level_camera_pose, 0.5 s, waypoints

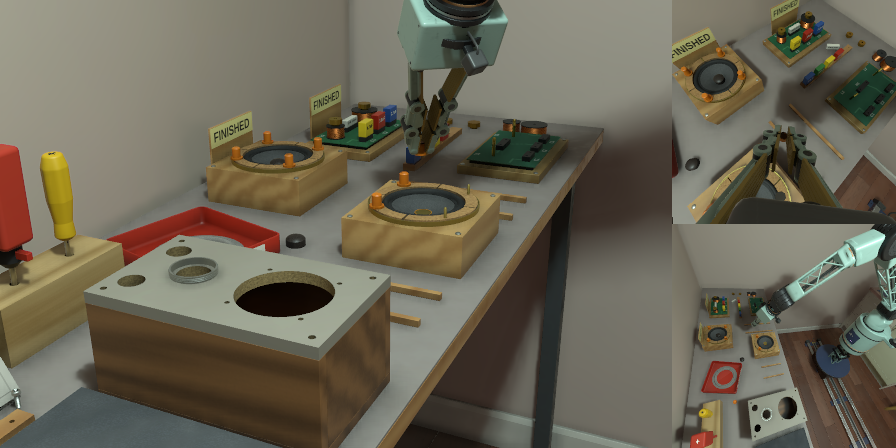R 122 348 1207, -13 87 47, 97 1 24, 12. Camera 1316, -1 38 93, 100 2 0
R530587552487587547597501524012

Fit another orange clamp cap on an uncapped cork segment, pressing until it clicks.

R542584526489588546597500523009
